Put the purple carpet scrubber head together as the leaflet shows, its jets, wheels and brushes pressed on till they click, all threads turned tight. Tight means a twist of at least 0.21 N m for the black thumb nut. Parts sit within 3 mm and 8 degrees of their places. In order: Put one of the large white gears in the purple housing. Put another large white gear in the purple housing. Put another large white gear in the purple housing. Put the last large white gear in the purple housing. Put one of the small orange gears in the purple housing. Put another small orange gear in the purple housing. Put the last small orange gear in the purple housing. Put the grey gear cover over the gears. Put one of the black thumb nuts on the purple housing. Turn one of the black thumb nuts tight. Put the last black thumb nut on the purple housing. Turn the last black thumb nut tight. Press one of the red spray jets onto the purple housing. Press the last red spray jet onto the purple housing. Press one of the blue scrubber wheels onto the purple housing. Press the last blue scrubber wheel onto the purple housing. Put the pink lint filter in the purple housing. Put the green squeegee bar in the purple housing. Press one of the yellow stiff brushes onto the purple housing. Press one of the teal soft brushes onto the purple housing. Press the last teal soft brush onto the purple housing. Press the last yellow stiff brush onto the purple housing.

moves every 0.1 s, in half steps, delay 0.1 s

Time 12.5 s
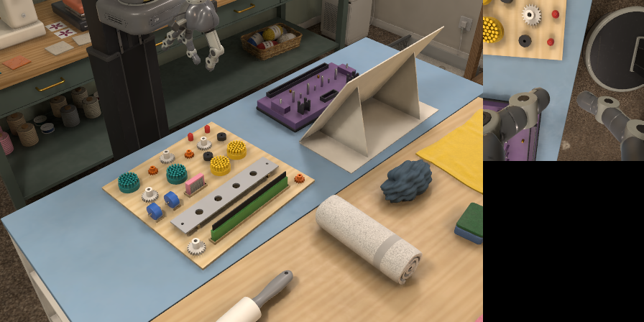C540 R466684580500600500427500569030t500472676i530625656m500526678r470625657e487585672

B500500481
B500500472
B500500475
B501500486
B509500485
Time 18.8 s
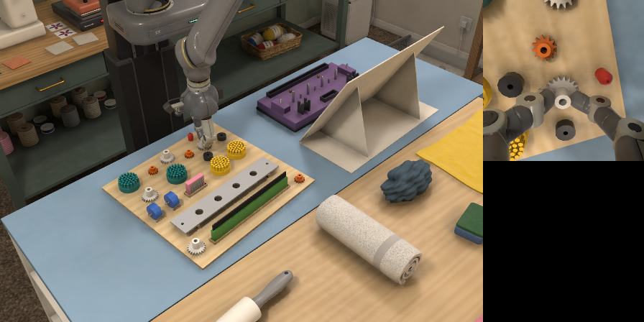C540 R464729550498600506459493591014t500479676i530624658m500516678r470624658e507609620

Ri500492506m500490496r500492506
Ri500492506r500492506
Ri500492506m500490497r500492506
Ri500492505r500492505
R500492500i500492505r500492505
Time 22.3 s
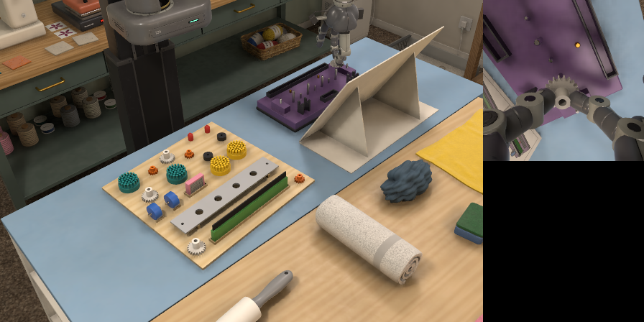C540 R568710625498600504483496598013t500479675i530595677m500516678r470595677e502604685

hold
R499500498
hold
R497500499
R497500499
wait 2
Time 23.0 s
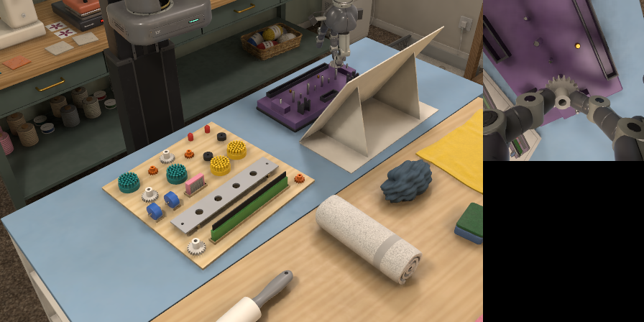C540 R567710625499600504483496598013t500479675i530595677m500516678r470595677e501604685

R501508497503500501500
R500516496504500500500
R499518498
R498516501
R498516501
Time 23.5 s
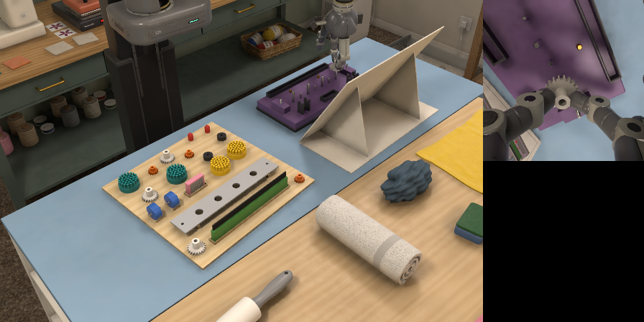C540 R568713625499600506483494598013t500479675i530595677m500516678r470595677e503605684

R499518498
hold
R500502500
hold
hold
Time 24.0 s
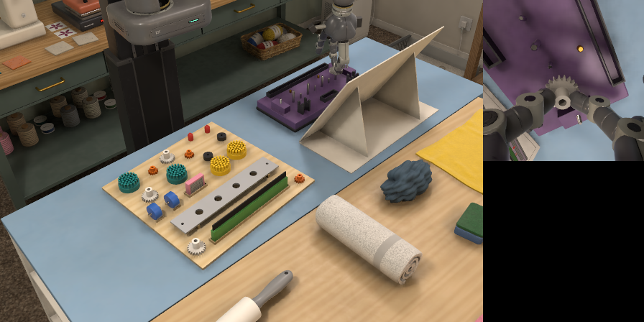C540 R567716625499600506483494598013t500479675i530595677m500516678r470595677e504607684

R500512500
R499524498
R499528498
R500526500
R500518500
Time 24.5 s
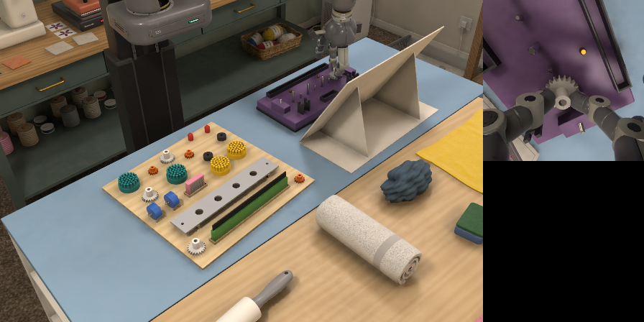C540 R567721625499600506483494598013t500480675i530595677m500516678r470595677e505609684

R500512500t500505498m500493497
Rt500502499m500497499
R499504498t500499500m500501500
Rt500497500m500502500
Rt500496500m500503500
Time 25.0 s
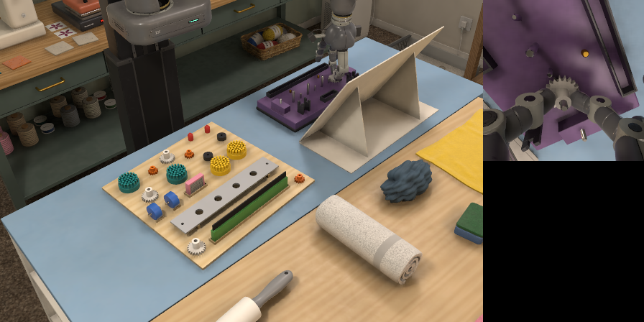C540 R567724625499600506483494598015t500479675i530595677m500518678r470595677e505611683

R500500500t500495500m500503500
Rt500498500m500503500
Ri500512493m500504500r500512493
R500496500t500499501i500519490r500519490
R500482500i500523485r500523485
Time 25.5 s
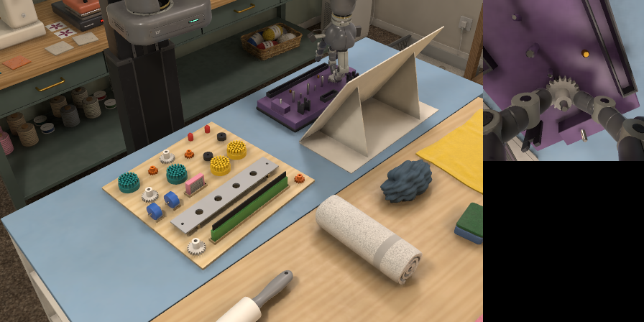C540 R567724625499600506483494598023t500475675i530597676m500521678r470597676e505611683

R497462499t500498501i500516489m500503500r500516489
R489444493t500498500i500510492r500510492e484472505
R476436484i500508493r500508493
R448452466i500508493r500508493
R423474449501498502500i500505496r500505496
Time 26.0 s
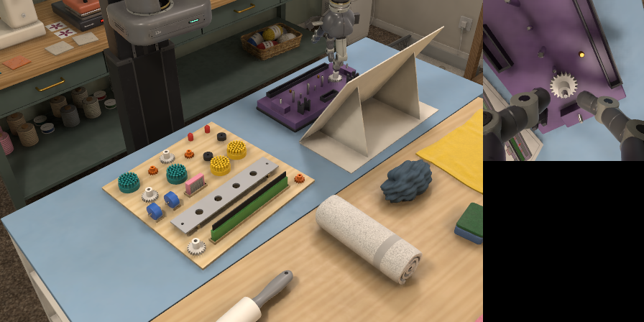C540 R564711622499600506482494598029t500473676i530620661m500525678r470620661e502604684

R411490440i500505496r500505496
R408498439i500502498r500502498e495482489
R408502439
R411502440500498500500i500501499r500501499
R410502438
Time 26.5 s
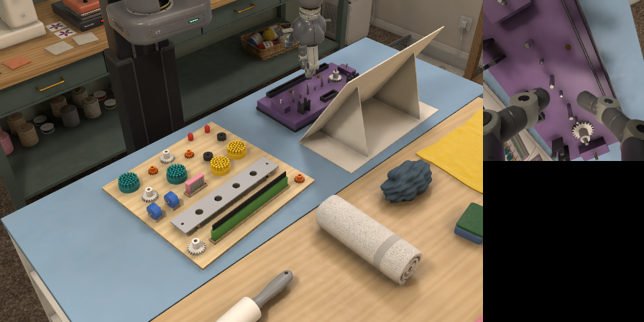C540 R539709606499600506481494598030t500472676i530623659m500526678r470623659e499597681

R409502441i500503497e505494474
R409502441499498503500
R409502441
R410502438
R408502439e511502453
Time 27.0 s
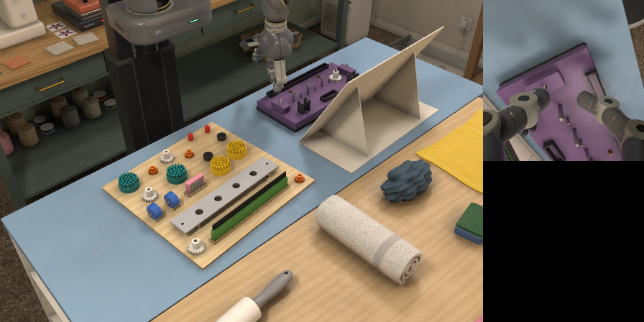C540 R514710588499600507479493598030t500472676i530622659m500526678r470623658e501594671

R409502441498498501500e513506449
R411502440e511504442
R411502440e508504434
R409502441501500502500e508508429
R409500441500498500500e506510426
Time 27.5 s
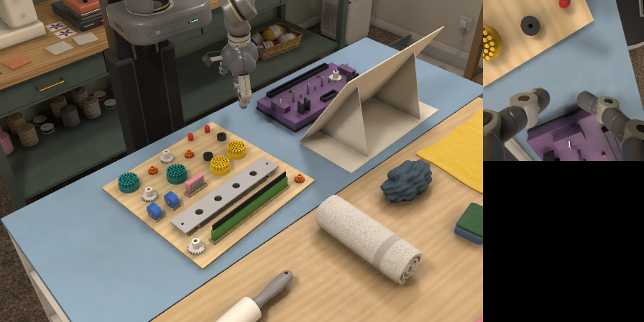C540 R489710571499600507478493597030t500472676i530622659m500526678r470623658e504594655

R410502438
R408502439
R409502441499500503500
R409502441499498503500
R411502440e487518414
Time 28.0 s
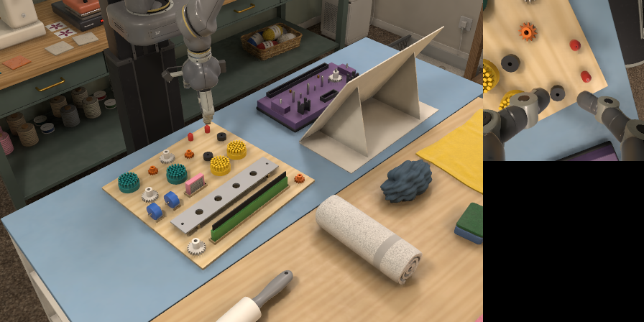C540 R464711554499600507477493597030t500472676i530622659m500526678r470623658e503596631

R411502440e481522413
R412504442e475520414
R422510450e473520423
R437518459e477522437
R465528477498498501500e489524460
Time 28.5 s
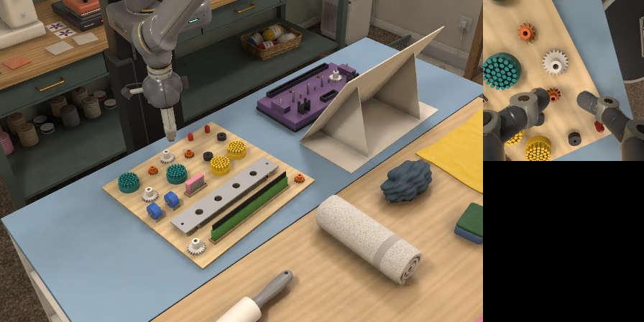C540 R441713539498600507476492597030t500472676i530622659m500526678r470623658e497601607

R490532492e500522481
R501522502
hold
hold
hold
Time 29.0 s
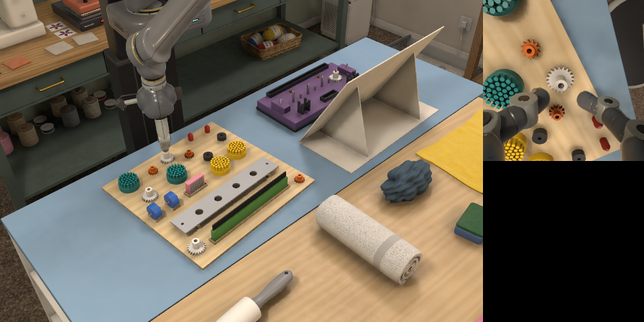C540 R438718537498600507476493597030t500472676i530622659m500526678r470623658e496606600

hold
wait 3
R503520501
R504538500
R503542501
R500538500
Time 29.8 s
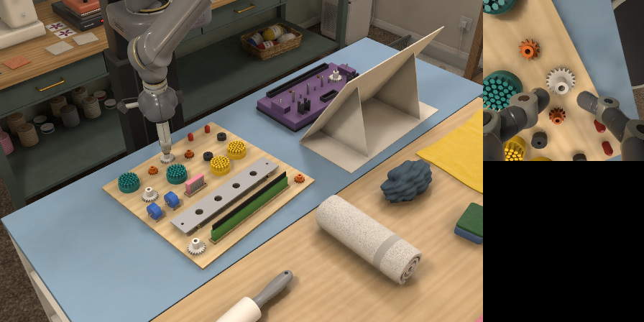C540 R439722537498600507476493597030t500472676i530622659m500526678r470623658e496608599

R500530500
R500522500
R500510500
hold
hold
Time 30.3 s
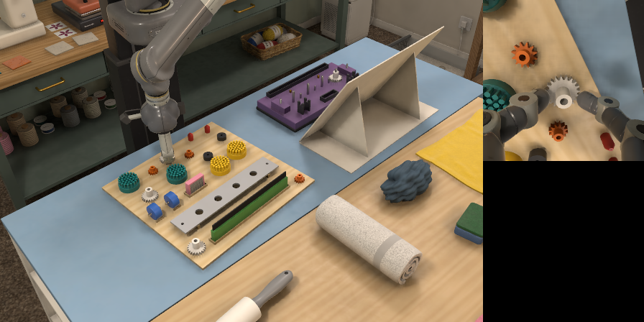C540 R439730537498600507476493597030t500472676i530622659m500526678r470623658e497612597

R500500500t500505500i500502498m500495500
hold
hold
Rt500505500i500503497m500495500
Rt500504500m500495500
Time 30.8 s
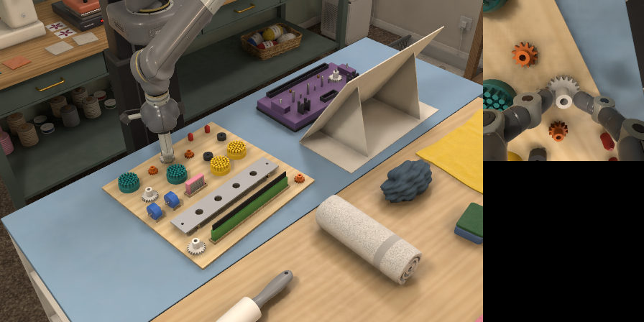C540 R439730537498600507476493597021t500477676i530621660m500521678r470623658e497612597

Rt500504500m500495500
Rt500504500m500495500
Rt500501500m500498499r500501499
Rt500503498i500502498m500494497r500499500
Rt500506497i500498502m500490495r500495504
Rt500507497i500494505m500489496r500493506
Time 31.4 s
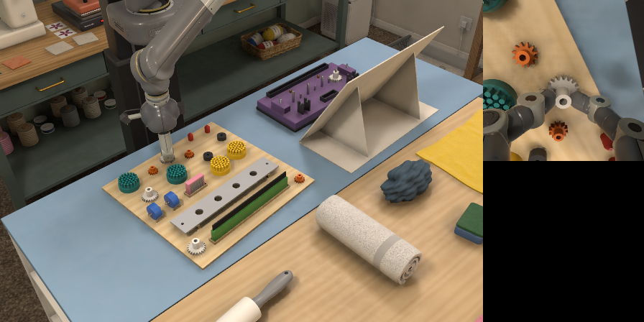C540 R439730537498600507476493597013t500480676i530620661m500516678r470620661e497612597

Ri500492506r500493505
Ri500492506r500495504
Ri500494504r500495503
Ri500495504r500494504
R500492500
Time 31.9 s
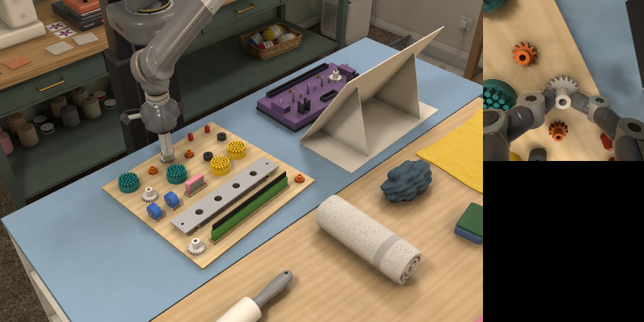C540 R439730537498600507476493597012t500480675i530610669m500516677r470610669e497612597

R500474500i500495503r500494503
R509460506i500497501r500496502
R525452517i500498501r500497502e510470539
R548456531500498500500i500496502r500495502e521470560
R571468545500494500500i500494503r500496502e528472579
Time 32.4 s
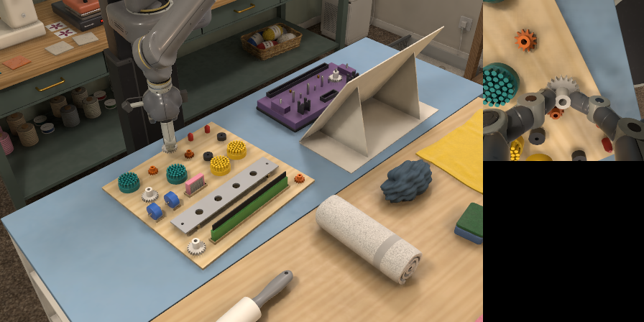C540 R443720539498600506475494597012t500480675i530605672m500516677r470603673e497606602

R583480554500494500500e529476588
R587486557500494500500i500496502r500497501e526478590
R589488555500494500500i500496502e520480589
R587490557500492500500e514482590
R587488557499492498500r500498501e507482587
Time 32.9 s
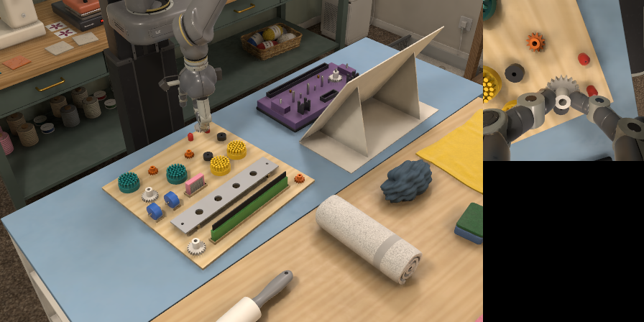C540 R466715555498600505470494595012t500480675i530598675m500516677r470596676e504599627

R586488555501492497500e503484585
R586488555502492499500
R587488557500492500500
R587488557499492498500
R587488557499492498500e491492569
